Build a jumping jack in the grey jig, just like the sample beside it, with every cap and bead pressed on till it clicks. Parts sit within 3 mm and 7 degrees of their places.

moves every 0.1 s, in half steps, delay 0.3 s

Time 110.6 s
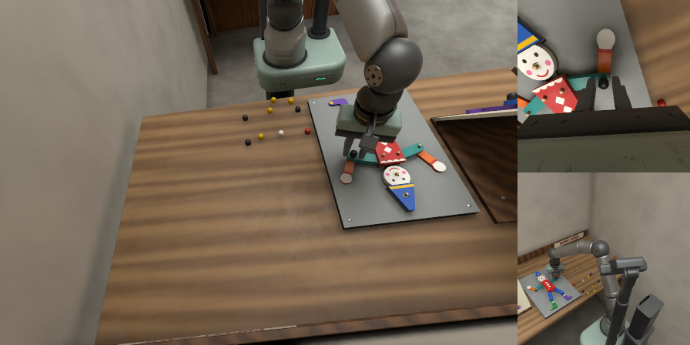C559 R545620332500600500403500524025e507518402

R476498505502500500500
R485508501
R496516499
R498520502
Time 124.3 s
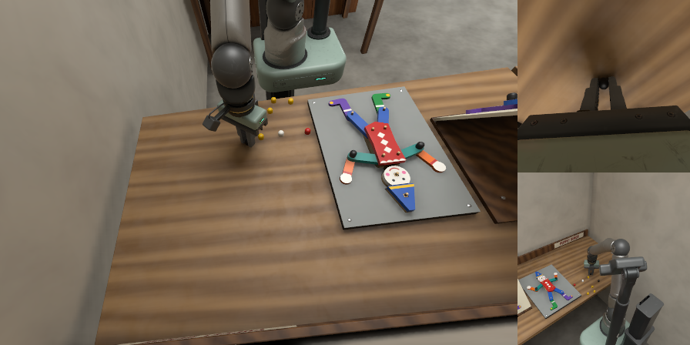C559 R480628351500600500418500557015e488511420

R594466519
R606480520
R608490520
R612498523
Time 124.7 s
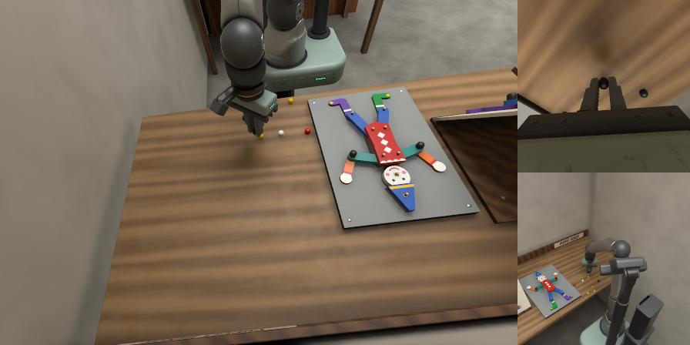C559 R489617352500600500418500557015e494507426

R612500523
R610500521
R608500520
R600500521
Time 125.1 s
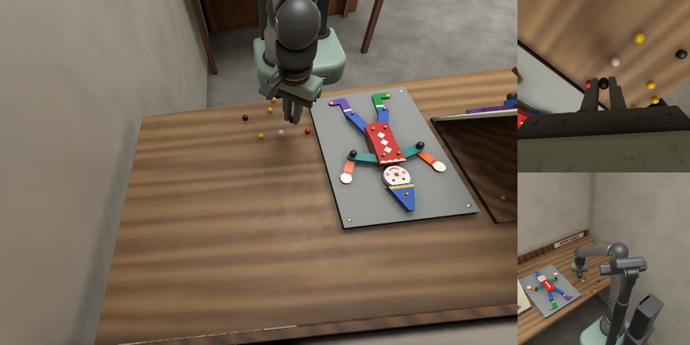C559 R513614357499600500418500557015e503504431

R590500519
R574500515
R557502510
R534506505
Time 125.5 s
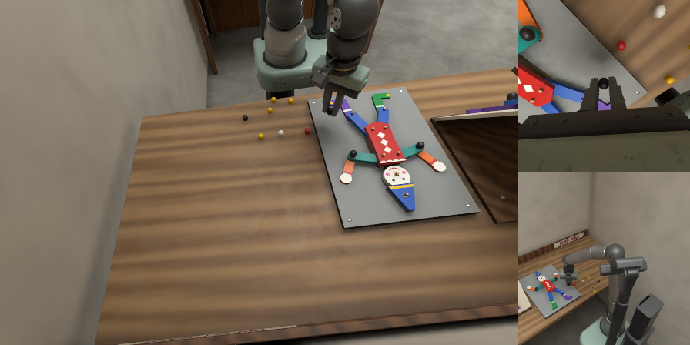C559 R535615362499600500417500557015e508504430

R514508503
hold
R500502500
hold
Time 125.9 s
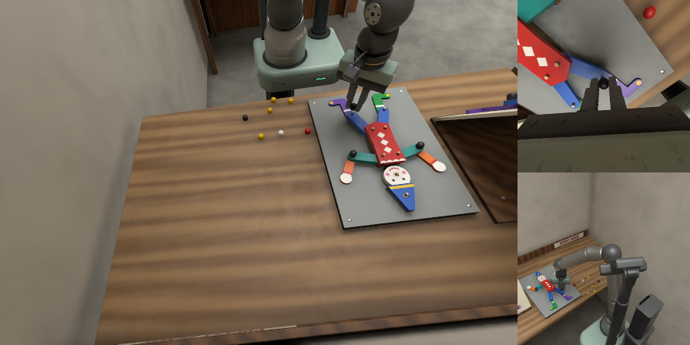C559 R550615365500600500418500557015e511505428

R500500500
R500502500
R500508500
R500514500
R500518500
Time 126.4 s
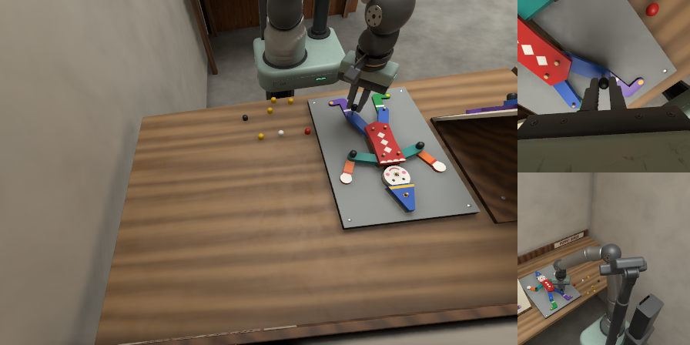C559 R551616365500600500418500557015e511505427

R498518500
hold
R500504500
hold
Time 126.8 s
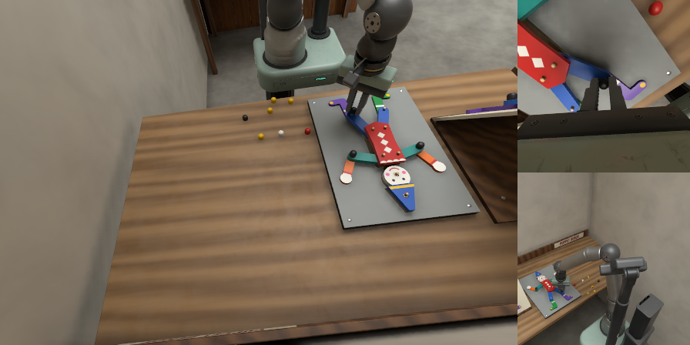C559 R551619365500600500417500556015e511506425

hold
R500500500500502500510
hold
hold
hold
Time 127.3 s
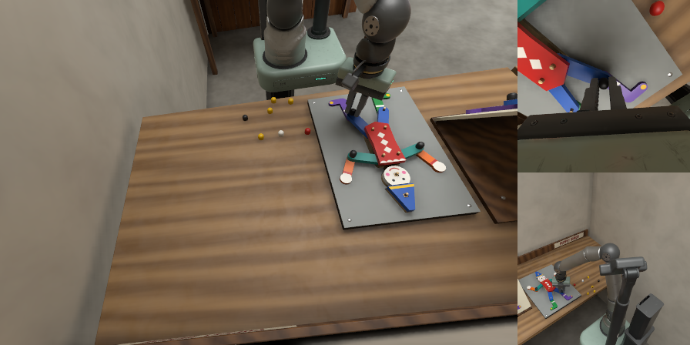C559 R550620365500600500417500557015e511506425

R500498500
R500488500
R496478501
R486480509
R481492514
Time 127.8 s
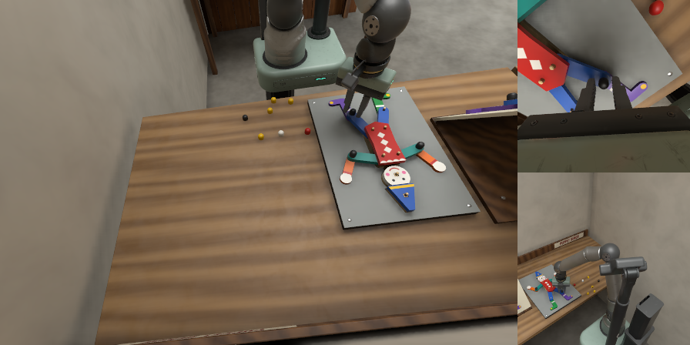C559 R550619365500600500418500557025e511506425

R485504511
R493514505
R498518502
R498524500
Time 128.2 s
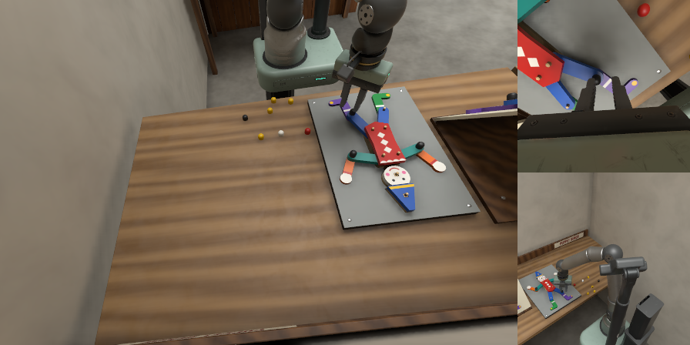C559 R548616367500600500418500557025e511504430

R498530502
R498532502
hold
R498532502
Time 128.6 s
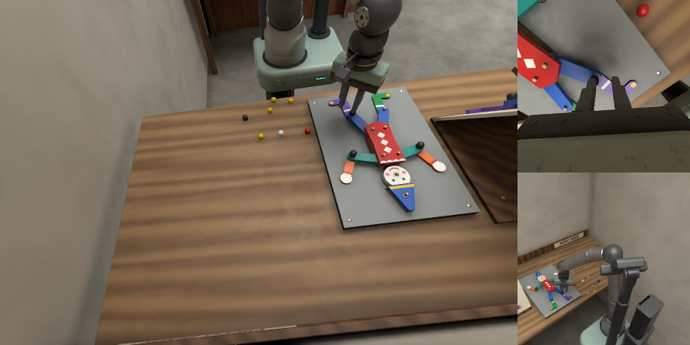C559 R547617367501600499418501557024e511504430

hold
hold
R498514502
R495496503
R481478504
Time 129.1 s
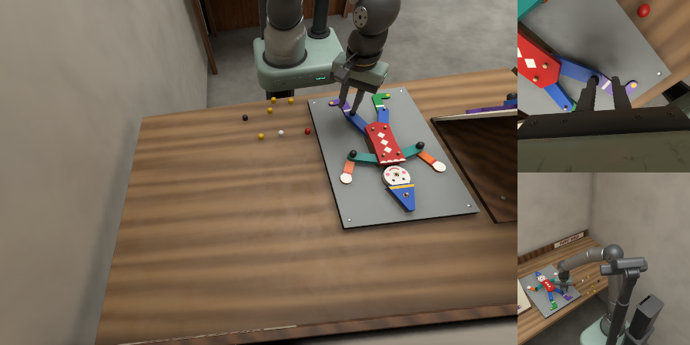C559 R547617367502600498418502557024e510504430

R460464504502502502500
R427468505502506500500
R398480510502508500500
R383490511500508500500
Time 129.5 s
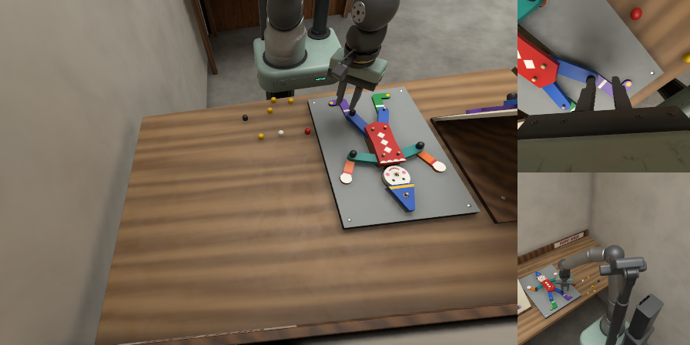C559 R544614367500600500418500557025e511504432

R380496510500508502500
R375500511500510502500
R377500511500510500500
R377504511500508500500
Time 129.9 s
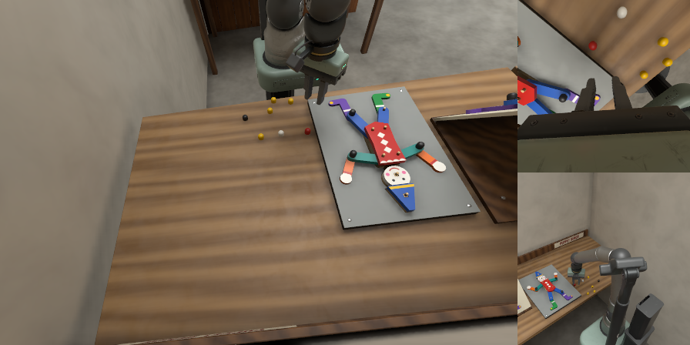C559 R521610369500600500422500562025e510501443

R380510510500508502500
R394518509500508502500
R412526509500506502500
R446530505500504500500
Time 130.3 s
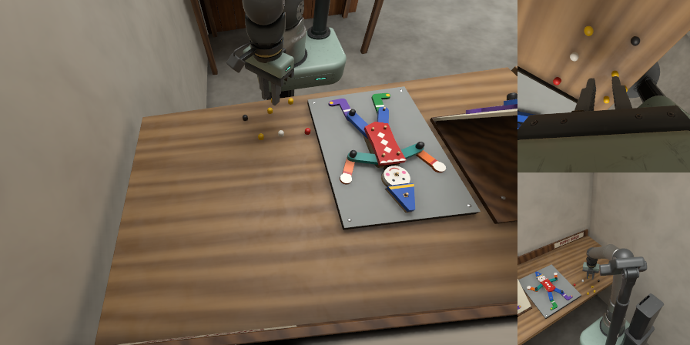C559 R497610371501600500426501567025e508501445

R479526502
R496516499
hold
hold
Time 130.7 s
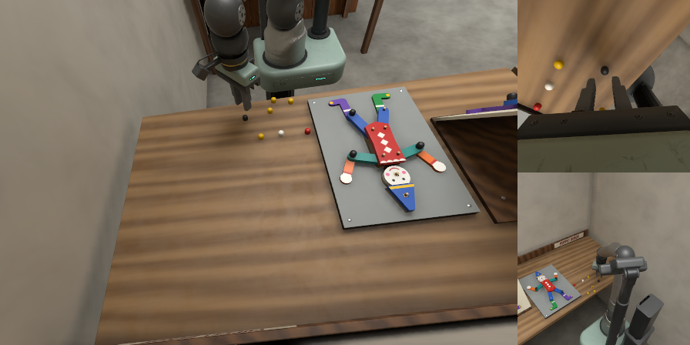C559 R478616373501600500429501570025e502502441

hold
R500510500500500502507
R500520500
R502528500
R502534500
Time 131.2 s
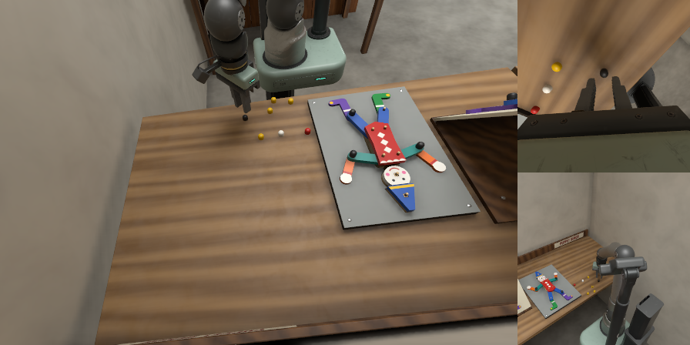C559 R478618373501600500429500570025e501502440

R500534502
R500528502
R500518500500502500500
R500510500
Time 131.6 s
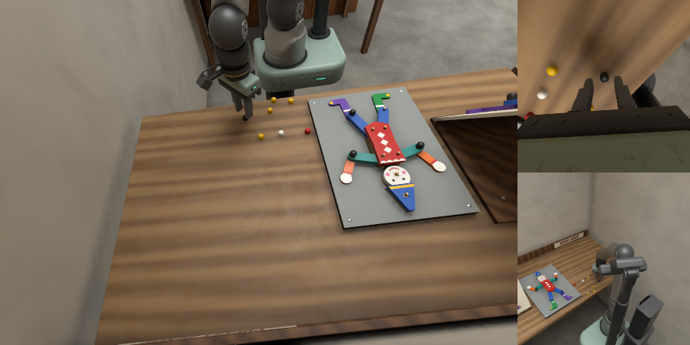C559 R478623373500600500429500570032e499503436

R500504500
R500502500
hold
hold
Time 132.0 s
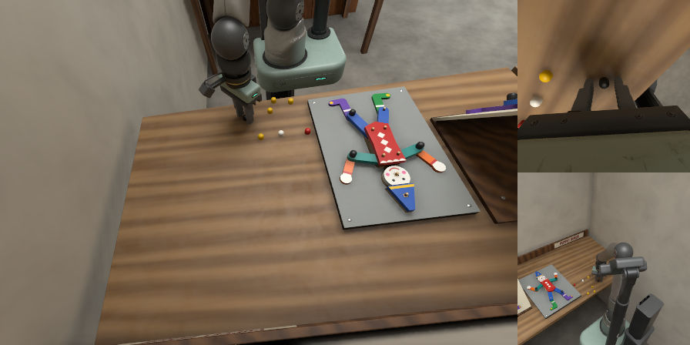C559 R478628373500600500430500571032e497504433

R500500500500500500468
hold
hold
hold
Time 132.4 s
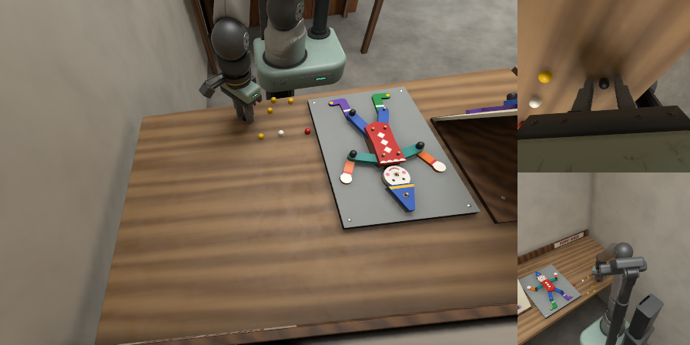C559 R478628373500600500430500571030e497504433

R500498500
R500488500
R502474500
R513456499
R527442497
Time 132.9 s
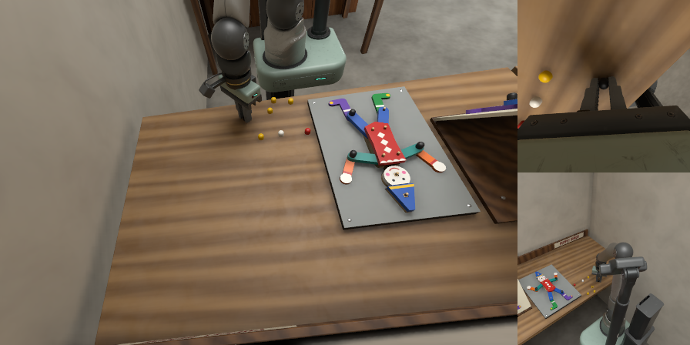C559 R478628373500600500430500571015e497504433

R558440496
R587450493
R602468492
R608484492
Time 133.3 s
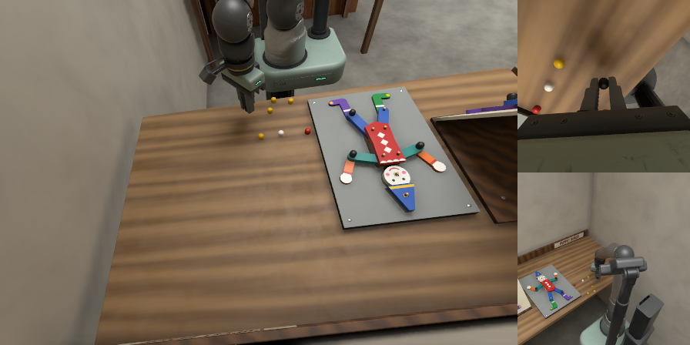C559 R481619373500600500430500571015e502502440

R612494492
R614498491
R614500491
R612502490
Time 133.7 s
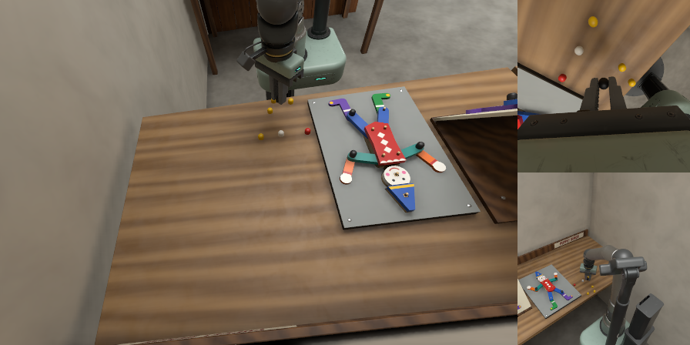C559 R505611371499600500430500571015e509501446

R612500492
R614500493
R614500491
R610502490
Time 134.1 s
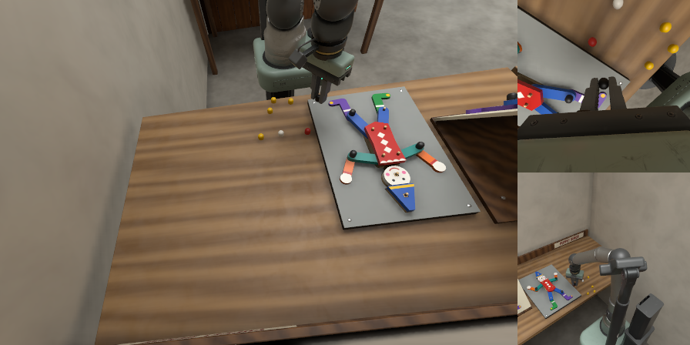C559 R531611369499600500430500571015e511501443

R604506493e508516442
R593508493
R573512493
R556518497
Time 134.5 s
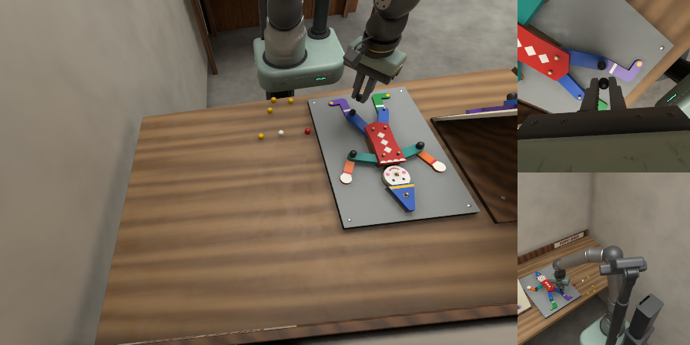C559 R556611368499600500430500571015e513503433

R529520498
R511516498
R502508500
hold
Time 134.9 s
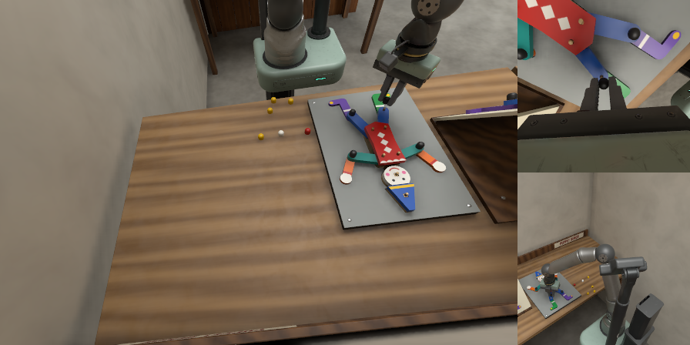C559 R571614367500600500429500571015e516507422

R498502500
hold
hold
hold
R500506500
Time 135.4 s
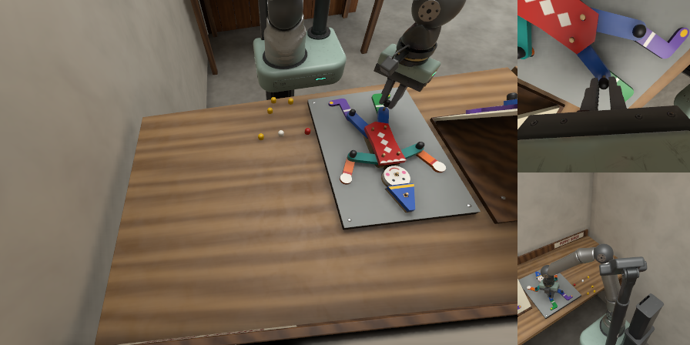C559 R571616367500600500430500571015e517508420

R500514500
R500518500
R500518500
R500510500
hold
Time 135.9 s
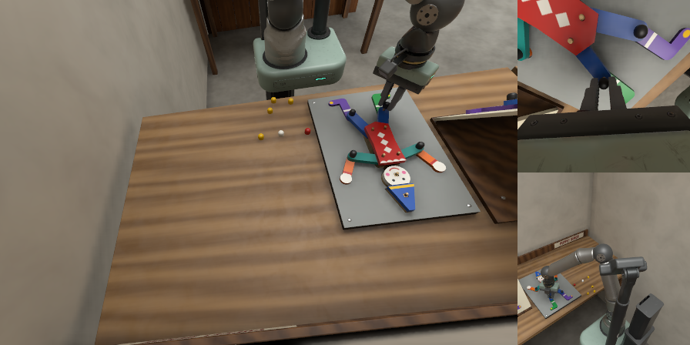C559 R571618367500600500430500571015e517508419

R500502500
hold
R500502500500498500510
hold
R500500500500500500500
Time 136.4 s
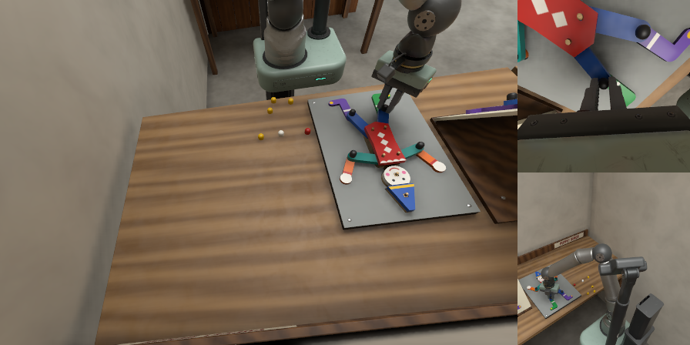C559 R571620367500600500430500571015e517509417

hold
R500498500
R500486500
R497476504
R489482512
R482494517
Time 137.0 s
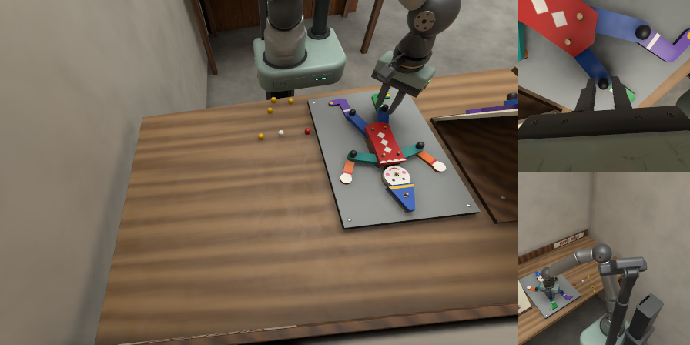C559 R571620367500600500429500571025e517509417

R487504512
R493512507
R498518502
R498524502
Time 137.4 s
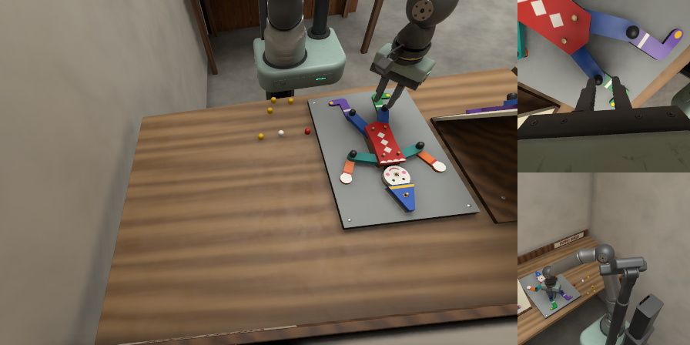C559 R569616369500600500429500571025e516507422

R498530502
R498532502
R498532502
hold
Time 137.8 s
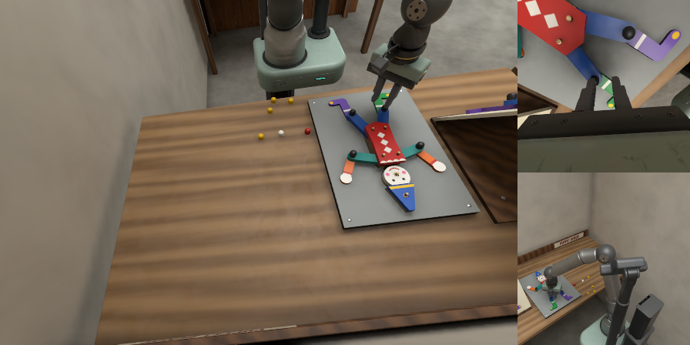C559 R569617370501600499429501570025e516507423

hold
R498514502
R495496503
R484480507
R467468510
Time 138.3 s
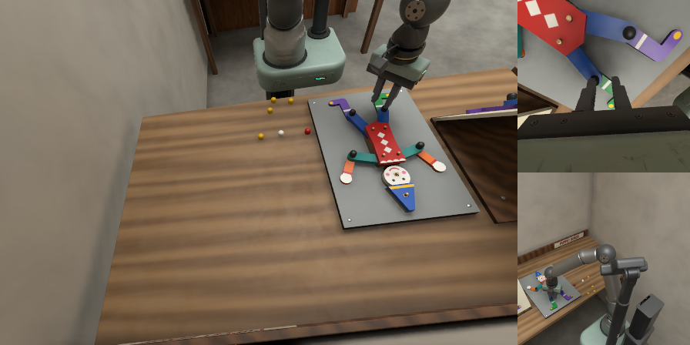C559 R569617370501600498429503570024e516507423

R441470518
R417480526
R404490531
R397496532
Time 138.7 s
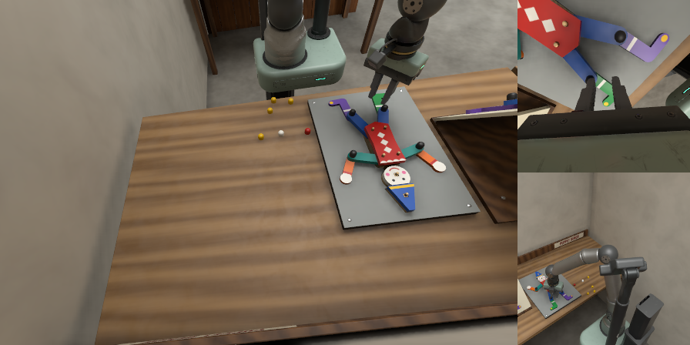C559 R565614371500600500429500571025e515505428

R394498531
R395500532
R397506532
R399512532
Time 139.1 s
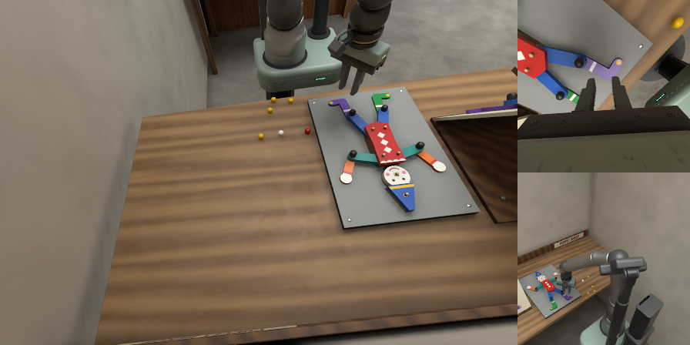C559 R544611377500600500429500571025e514501446

R415518527
R434524521
R461526510
R485524503
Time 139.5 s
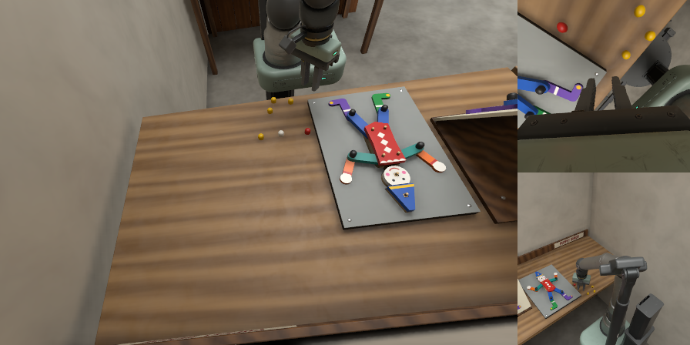C559 R521612384500600500429501571025e516501458

R498514502
hold
hold
R500500498
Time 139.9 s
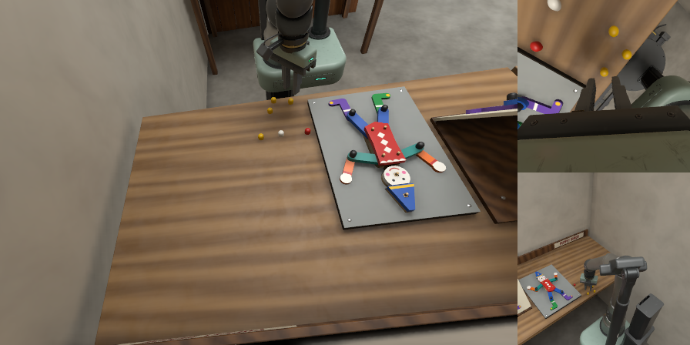C559 R511617387500600500429500571025e514500457

hold
hold
R500508500500500500507
R500518500
R500530500
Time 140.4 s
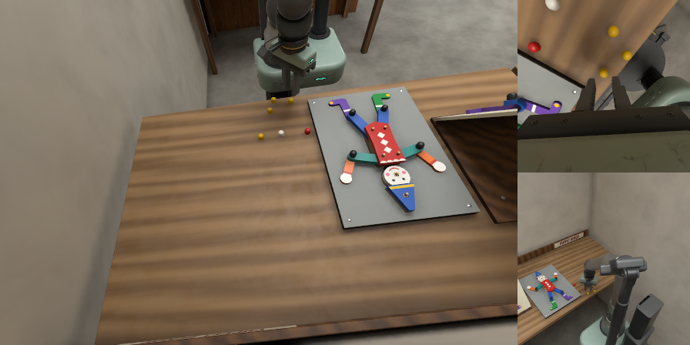C559 R512618387500600500429500571025e514500456

R500536500
R502534500
R502528502
R500518500
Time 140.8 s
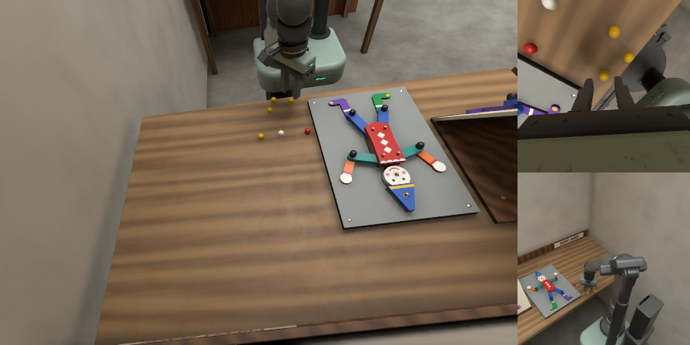C559 R511621387500600500429500571032e513500453

R500510500
R500504500
hold
hold
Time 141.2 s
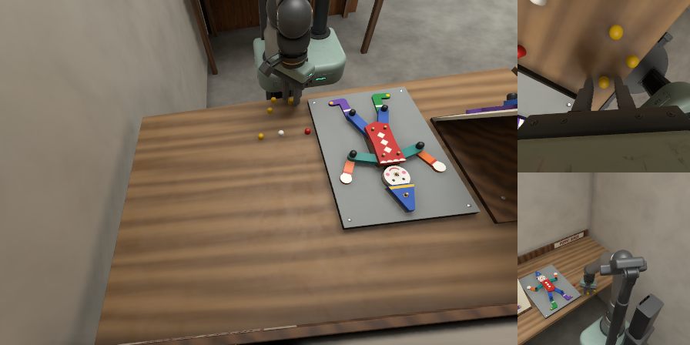C559 R512628387500600500429500571032e510501447

R500500500500500500468
hold
hold
hold
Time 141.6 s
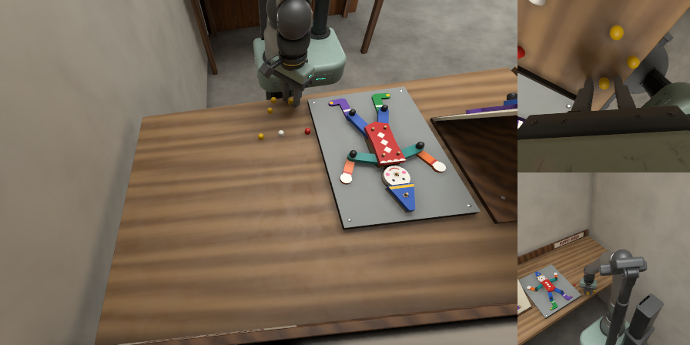C559 R512628387500600500429500571032e510501446

R500494500
R500484500
R505466497
R513446488
R528440471
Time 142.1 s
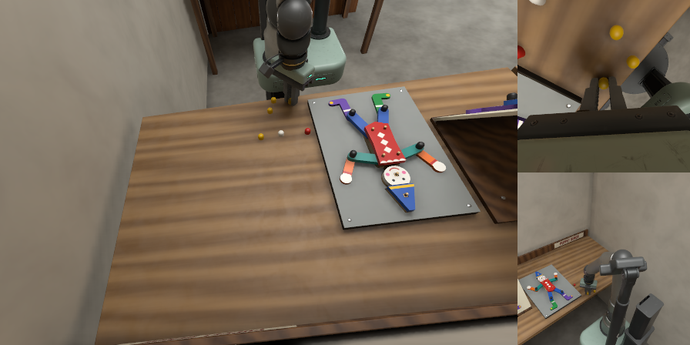C559 R512628387500600500429500571015e510501447

R549444449
R565458432
R575476424
R580490420
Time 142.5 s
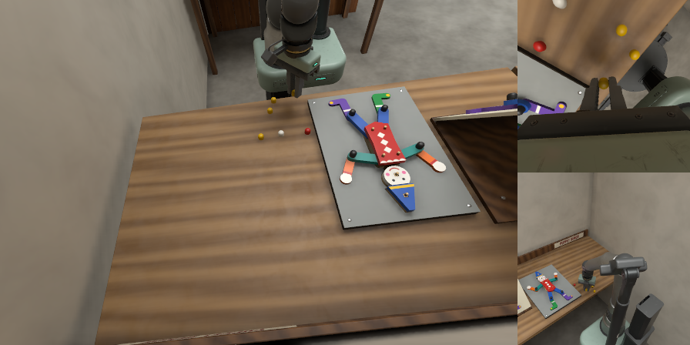C559 R515617384500600500429500571015e513500453

R580498420
R580500420
R580500420e493530405
R580500420e501536406
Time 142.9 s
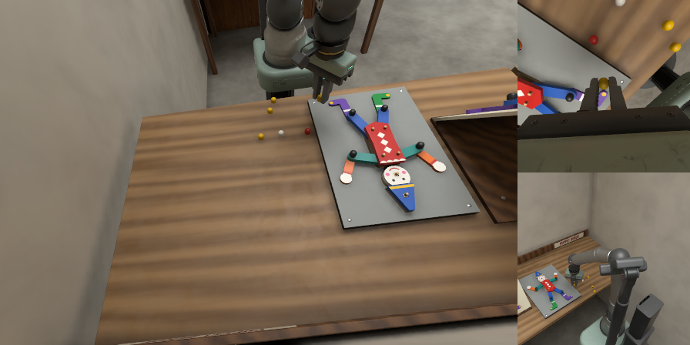C559 R531611368499600500429499571015e511502440

R578502420e514540411
R575502424
R567502430
R557504440
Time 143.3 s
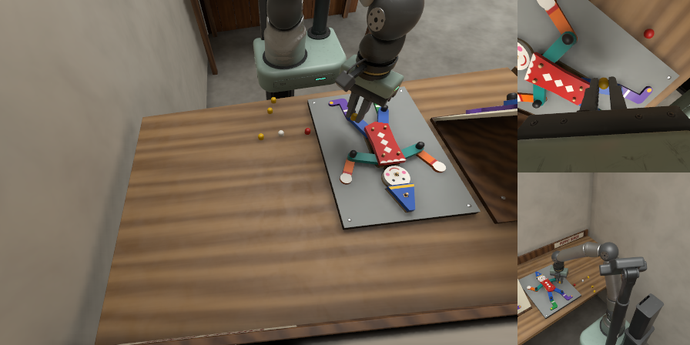C559 R549610350500600500429499571015e510508419

R547506452
R531508470
R515512485
R505510495
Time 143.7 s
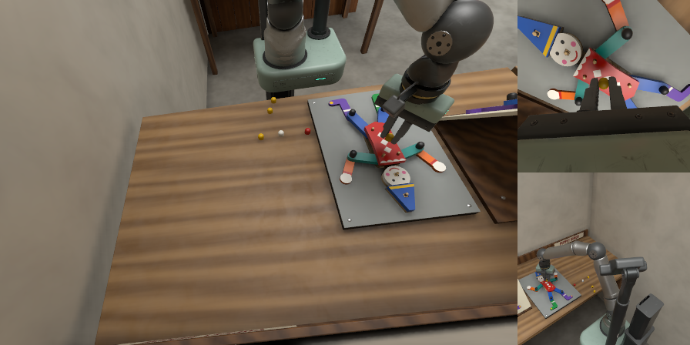C559 R563611336500600500429499571015e516518402

hold
R500500500
hold
hold
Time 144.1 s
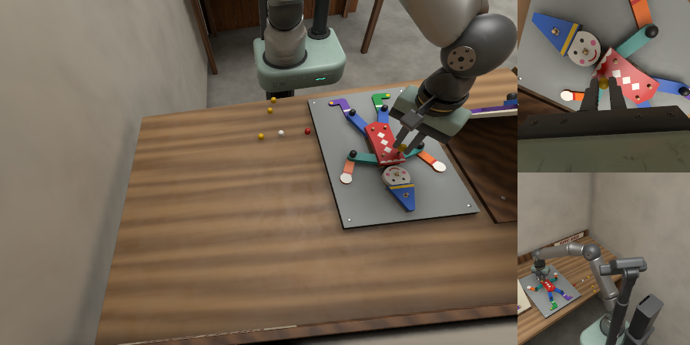C559 R569613330500600500429500571015e518522397

R500508500
R500516500
R500518500
R500516500
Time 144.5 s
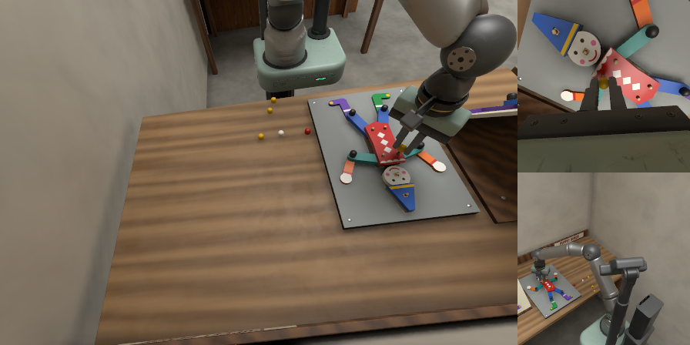C559 R569613330500600500429500571015e518522397

R500512500
hold
hold
R500502500500502500510
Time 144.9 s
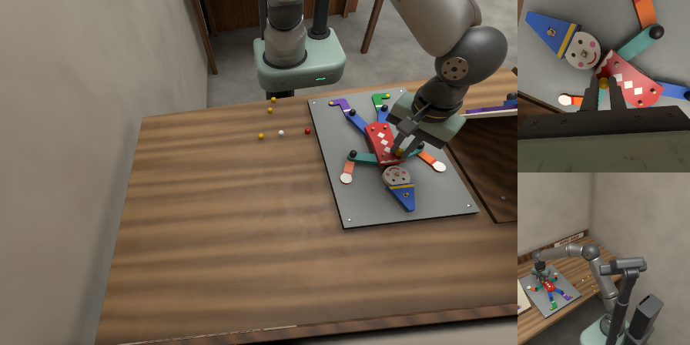C559 R569617330500600500429500571015e519523396

R500502500500502500509
hold
hold
R500492500
R498480500
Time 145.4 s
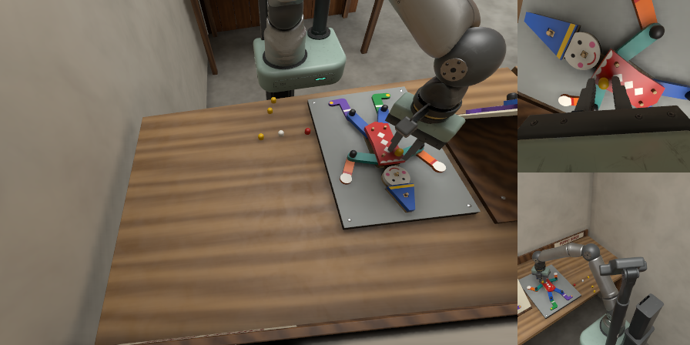C559 R569617330500600500430500571024e519523396

R493478507
R485486515
R482498517
R490508508
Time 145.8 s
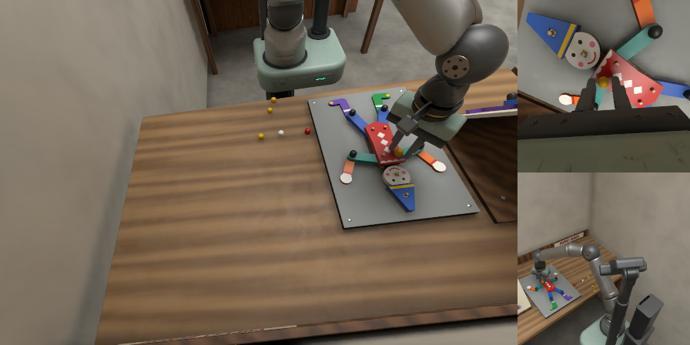C559 R569615330500600500430500571024e518522397

R498514502
R498520502
R498528502502500500500
R498532502
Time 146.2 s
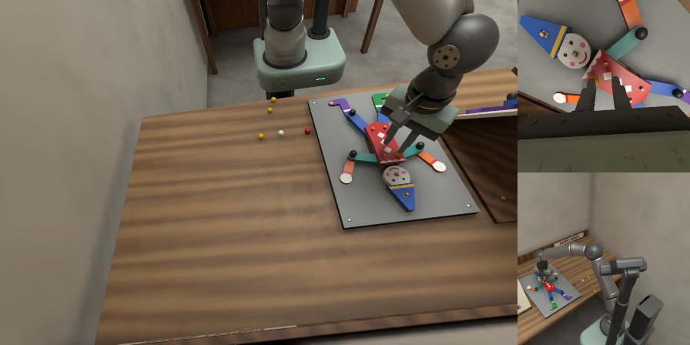C559 R566614333500600500430500571024e517520400

R498534502
hold
hold
R498514502
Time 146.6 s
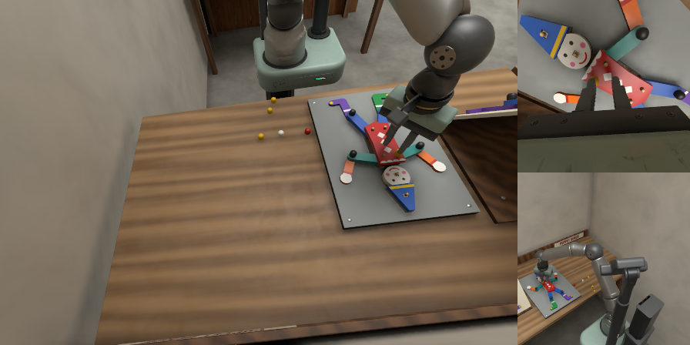C559 R566615333501600498430502571024e516519400

R495496503
R478484508
R456476513
R428480522
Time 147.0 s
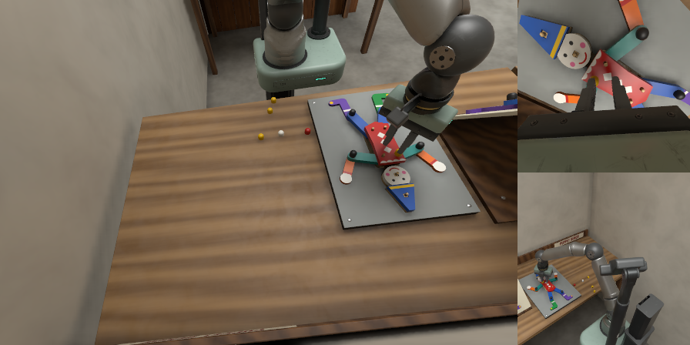C559 R566615333501600499430501571024e516519400

R405488527
R392494531
R389498532
R387500534
